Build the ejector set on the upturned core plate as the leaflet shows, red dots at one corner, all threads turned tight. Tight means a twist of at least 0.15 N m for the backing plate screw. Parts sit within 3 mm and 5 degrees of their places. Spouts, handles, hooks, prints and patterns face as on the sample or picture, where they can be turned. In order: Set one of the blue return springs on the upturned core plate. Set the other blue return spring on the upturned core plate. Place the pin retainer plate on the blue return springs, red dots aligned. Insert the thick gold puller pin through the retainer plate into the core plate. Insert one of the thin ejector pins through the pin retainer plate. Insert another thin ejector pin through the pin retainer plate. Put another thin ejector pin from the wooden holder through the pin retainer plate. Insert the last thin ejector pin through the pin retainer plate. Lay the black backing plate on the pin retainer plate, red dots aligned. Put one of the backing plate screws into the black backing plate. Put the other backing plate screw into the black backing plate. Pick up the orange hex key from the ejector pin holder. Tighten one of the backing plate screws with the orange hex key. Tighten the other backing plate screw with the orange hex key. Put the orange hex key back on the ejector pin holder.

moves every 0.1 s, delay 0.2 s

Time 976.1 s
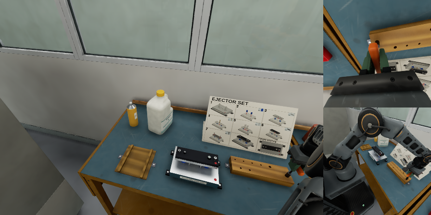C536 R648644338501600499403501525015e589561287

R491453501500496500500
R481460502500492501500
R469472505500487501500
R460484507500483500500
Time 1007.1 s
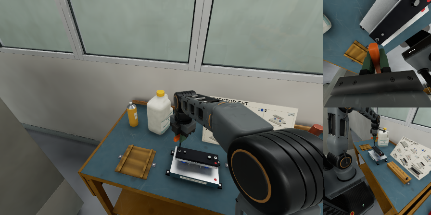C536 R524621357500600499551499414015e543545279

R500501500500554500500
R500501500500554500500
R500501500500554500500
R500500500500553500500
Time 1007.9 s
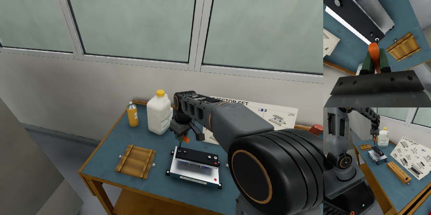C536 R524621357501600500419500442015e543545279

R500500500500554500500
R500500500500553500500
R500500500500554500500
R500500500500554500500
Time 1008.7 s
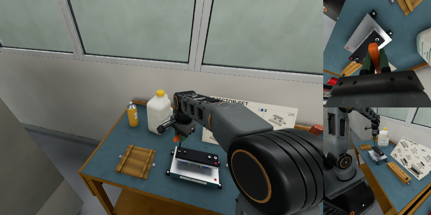C536 R524621357501600499451501587015e543545279

R500500500500552500500
R500500500500545500500
R500500500500537500500
R500500500500529500500
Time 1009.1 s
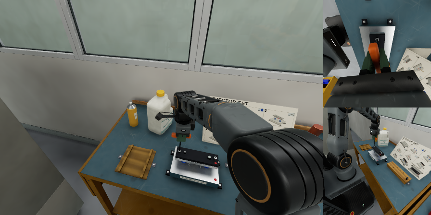C536 R524621357501600499522501598015e543545279

R500500500500522500500
R500500499500516500500
R500500500500512500500
R500500500499507500500
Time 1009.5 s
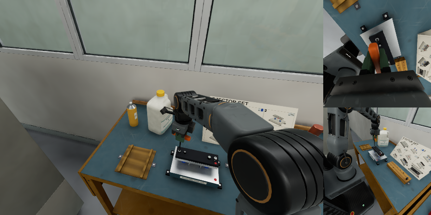C536 R524621357501600500553500585015e543545279

hold
hold
R500500499500496500500
R500499499500491500500
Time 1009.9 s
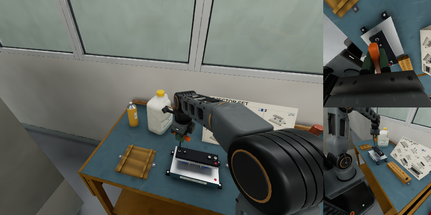C536 R524621357501600499557500582015e543545279

R500489500500492500500
R503479499499495500500
R516477495500492500500
R531482492500486500500
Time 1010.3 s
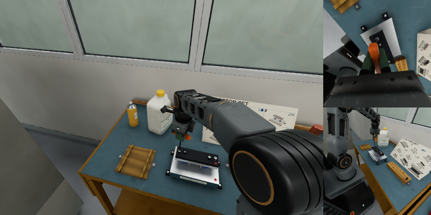C536 R524617357501600499548500588015e544545277

R541489489500482500500
R544495489500481500500
R545499489500481500500
R545501489500481499500
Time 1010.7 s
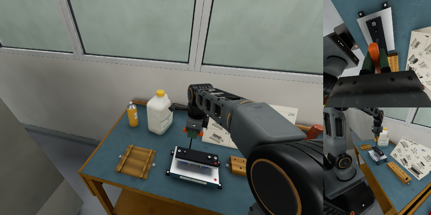C536 R540612353500600499526501596015e548543271

R543503489500482499500
R540505489500483499500
R531509492500486500500
R521512495500486500500
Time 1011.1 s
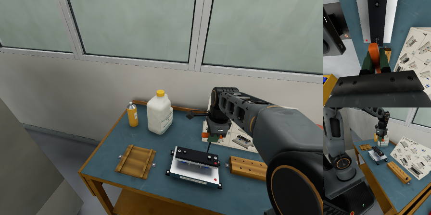C536 R556613349500600499503501600015e551542267

R511509498500473499500
R504503499500458499500
R500500500500450500500
R499500500500448500500
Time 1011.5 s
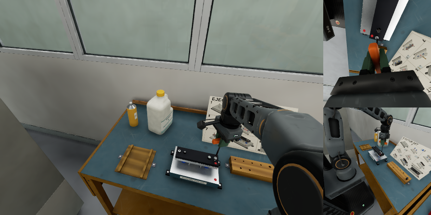C536 R564617347501600499461501592015e552542267

R500500500500448500500
R500500500500448500500
R500500500500448500500
R500500500500448500500
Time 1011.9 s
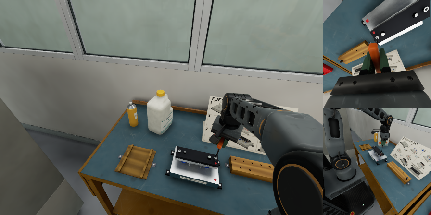C536 R564617347501600500408501539015e552542267

R500500500500447500500
R500500500500448500500
R500500500500447500500
R500500500500448500500
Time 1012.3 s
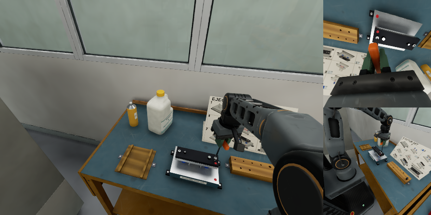C536 R564617347500600500407500464015e552542267

R500500500500448499500
R500500500500448499500
R500500500500448500500
R500500500500447500500
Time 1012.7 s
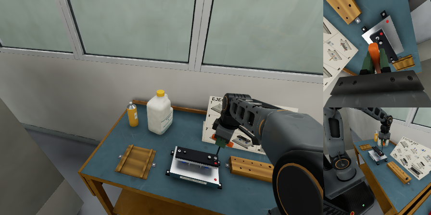C536 R564617347501600500457500410015e552542267

R500500500500448500500
R500500500500448500500
R500500500500448500500
R500500500500451500500
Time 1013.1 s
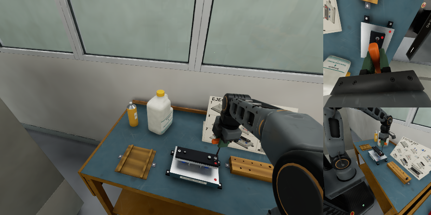C536 R564617347501600499532499405015e552542267

R500500500500469500500
R500500500500488500500
hold
hold
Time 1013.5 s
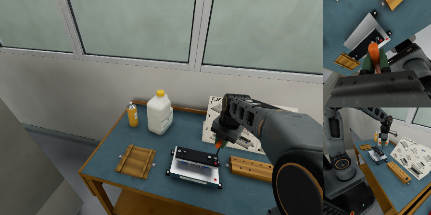C536 R564618347501600499572499430015e552542267

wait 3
R500501499
R499503499
R499504499
R500504500
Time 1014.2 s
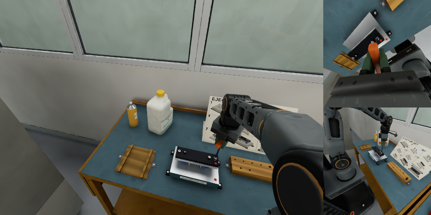C536 R563618347501600500571499430015e552542267

R500503500
R500503500
hold
hold
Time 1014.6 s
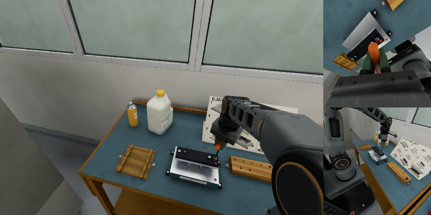C536 R563620347501600499571499430015e552542267

R500500500500521500500
R500500500500543500500
R500500500500552500500
R500500500500553500500
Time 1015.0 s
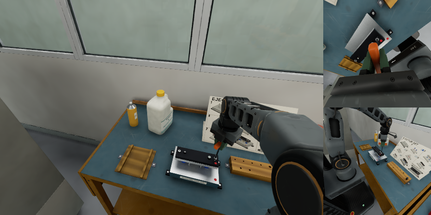C536 R563620347501600499548499412015e552542267

R500500500500554500500
R500500500500553500500
R500500500500553500500
R500500500500553500500
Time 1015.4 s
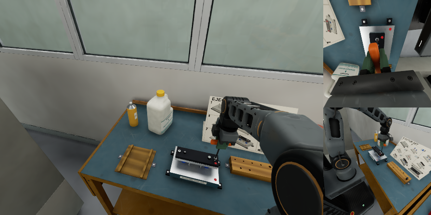C536 R563620347501600500482500402015e552542267

R500500500500553500500
R500500500500553501500
R500500500500554501500
R500500500500553500500
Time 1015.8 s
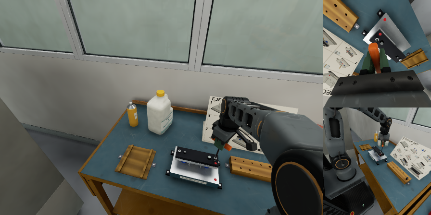C536 R563620347501600500413500451015e552542267

R500500500500553500500
R500500500500553500500
R500500500500553500500
R500500500500554500500
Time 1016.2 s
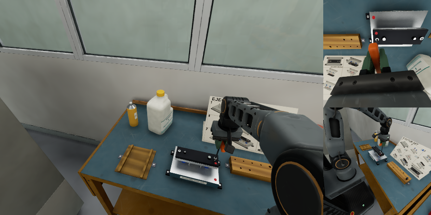C536 R563620347501600499404501527015e552542268

R500500500500554500500
R500500500500554500500
R500500500500553500500
R500500500501553500500
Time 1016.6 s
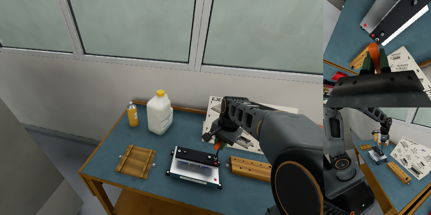C536 R563620347501600499443501582015e552542268

R500500500501553500500
R500500500500553500500
R500500500500553500500
R500500500500553500500
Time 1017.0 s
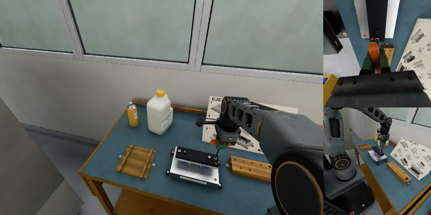C536 R563620347501600499526501597015e552542268

R500500500500553500500
R500500500500553500500
R500500500500554500500
R500500500500550500500
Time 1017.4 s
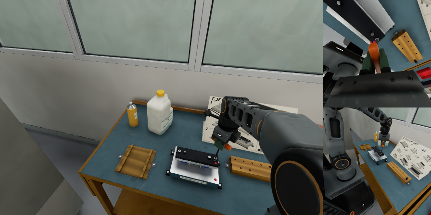C536 R563620347501600499586500550015e552542268

R500500500500532500500
hold
hold
hold
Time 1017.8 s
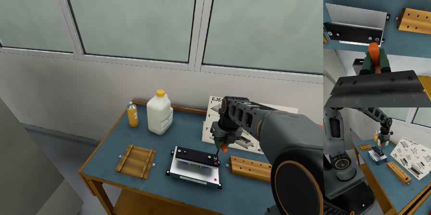C536 R563620347500600499600500505015e552542268

R500497500500495500500
R500494500500487500500
R500494500500470500500
R500497500500455500500
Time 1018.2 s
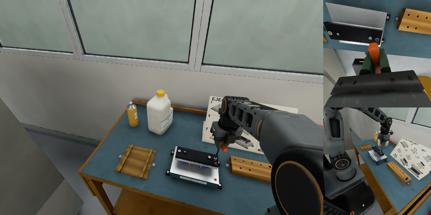C536 R563620347500600499600500510015e552542268

R500499500500447500500
R500500500500446500500
R500500500500446500500
R500500500500445500500
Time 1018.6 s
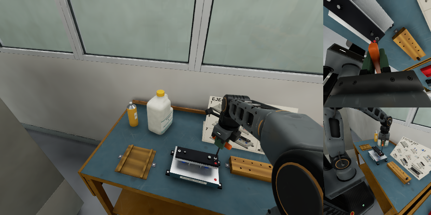C536 R563619347501600499566500575015e552542267

R500499500500445500500
R500499500500445500500
R500500500500445500500
R500500500500446500500
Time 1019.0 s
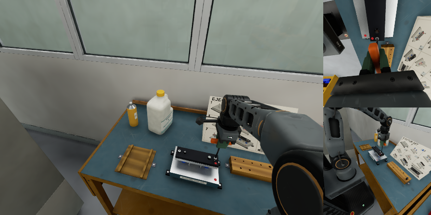C536 R563618347501600499491501600015e552542267

R500500500500445500500
R500499500500445500500
R500500500500445500500
R500500500500446500500
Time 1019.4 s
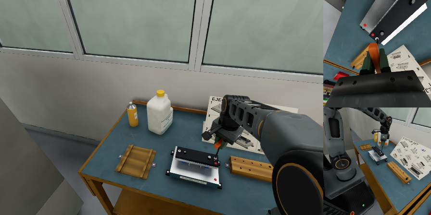C536 R563619347501600500422501563015e552542267

R500500500499445500500
R501499500500445500500
R500499500500445500500
R500499500500445500500
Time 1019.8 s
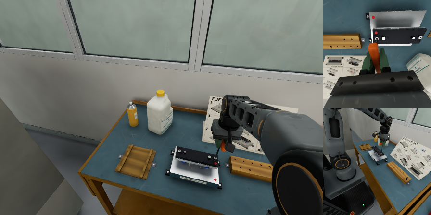C536 R563619347500600499401500488015e552542267

R500500500500444500500
R500500500500445500500
R500500500500445500500
R500499500500445500500
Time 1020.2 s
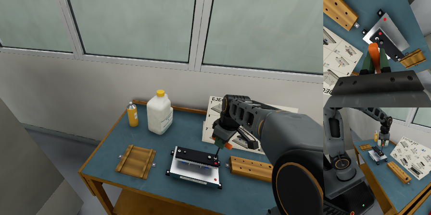C536 R563619347500600499440500420015e552542267

R500499500500445500500
R500499500500446500500
R500500500500445500500
R500501500500449500500
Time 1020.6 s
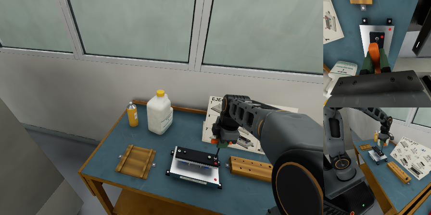C536 R563619347500600499516499401015e552542267

R500503499501468500500
R500505500501487500500
R500504500
hold
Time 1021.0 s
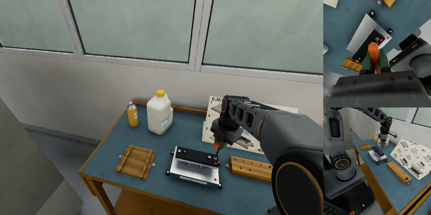C536 R563620347500600500561499420015e552542267

R500500500
hold
R500500500500504500500
R500500500500523500500
R500500500500543500500
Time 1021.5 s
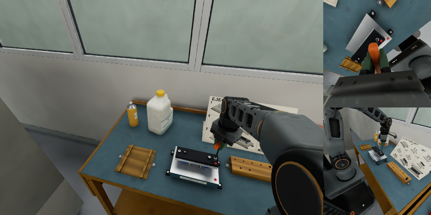C536 R563620347501600500560499420015e552542268

R500500500500553500500
R500500500500555500500
R500500500500556500500
R500500500500556500500
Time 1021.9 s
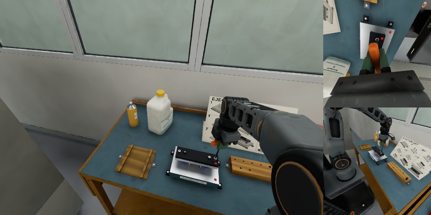C536 R563620347501600499503499400015e552542268

R500500500500556500500
R500500500500555500500
R500500500500556500500
R500500500500556500500
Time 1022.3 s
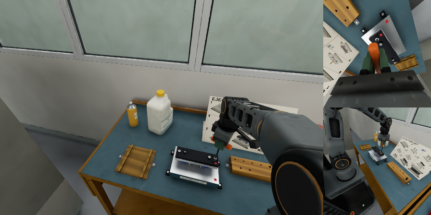C536 R563620347501600499429500430015e552542268

R500500500500556501500
R500500500500556501500
R500500500500556500500
R500500500500556500500
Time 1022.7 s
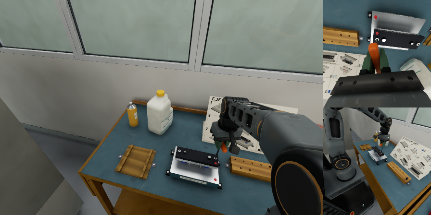C536 R563620347501600499400501504015e552542268

R500500500500556500500
R500500500500556500500
R500500500500556500500
R500500500501555500500
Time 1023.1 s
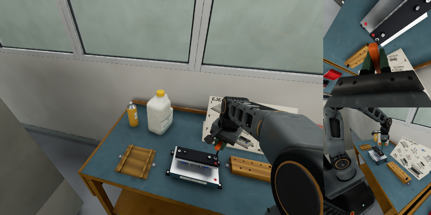C536 R563620347501600499443501582015e552542268

R500500500500556500500
R500500500500556500500
R500500500500556500500
R500500500501556500500
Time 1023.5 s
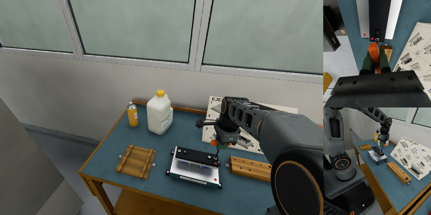C536 R563620347501600499521501598015e552542268

R500500500500557500500
R500500500500556500500
R500500500500556500500
R500500500500552500500
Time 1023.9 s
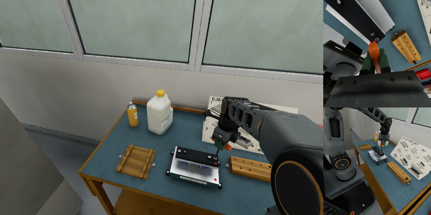C536 R563620347500600499586500551015e552542268

R500500500500533500500
R500500500500512500500
hold
hold
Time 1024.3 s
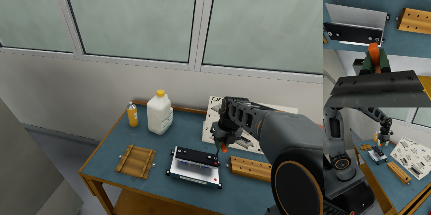C536 R563621347500600499600500504015e552542268

R500497500500495500500
R500494500500487500500
R500494500500470500500
R500497500500455500500
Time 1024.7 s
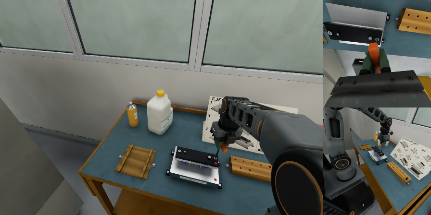C536 R563619347500600499599500513015e552542267

R500499500500447500500
R500500500500445500500
R500500500500446500500
R500500500500446500500
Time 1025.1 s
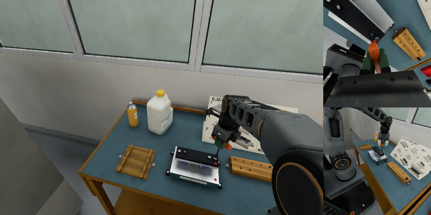C536 R563619347501600499566500575015e552542267

R500499500500445500500
R500499500500445500500
R500500500500445500500
R500500500500445500500
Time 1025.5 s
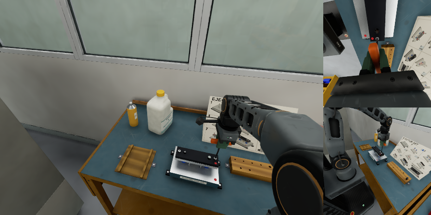C536 R563619347501600499492501600015e552542267

R500500500500446500500
R500499500500445500500
R500499500500445500500
R500500500500445500500
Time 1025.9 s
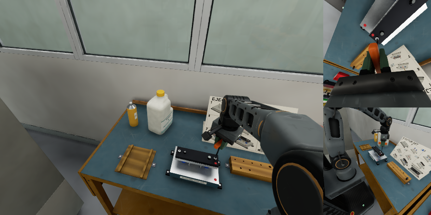C536 R563619347501600500422501563015e552542267

R500500500500445500500
R500500500500445500500
R500499500500445500500
R500499500500445500500
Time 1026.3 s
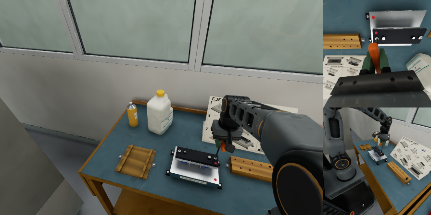C536 R563619347500600500401500488015e552542267

R500500500500446499500
R501500500500445499500
R500500500500445500500
R500499500500445500500
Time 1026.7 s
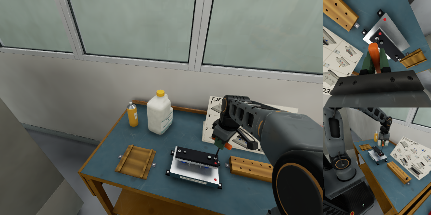C536 R563619347501600500440500420015e552542267

R500499500500445500500
R500499500500444500500
R500500500500445500500
R500501500500449500500
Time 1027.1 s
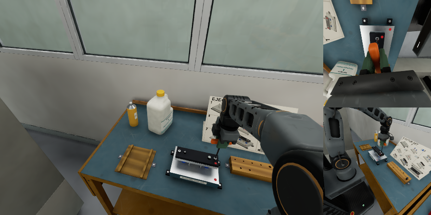C536 R563619347500600499516499401015e552542267

R500503500500467500500
R500505500
R500504500
R500502500500500500500
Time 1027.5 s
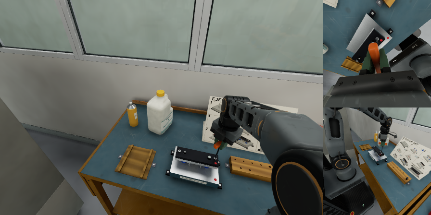C536 R563620347500600499561499421015e552542268

hold
hold
R500500500500523500500
R500500500500546500500
R500500500500555500500
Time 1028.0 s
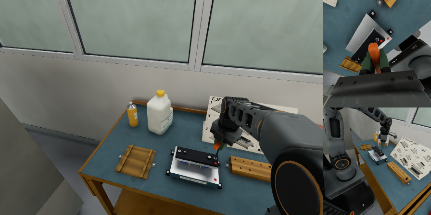C536 R563621347500600499559499419015e552542268

R500500500500555500500
R500500500500556500500
R500500500500556500500
R500500500500556500500
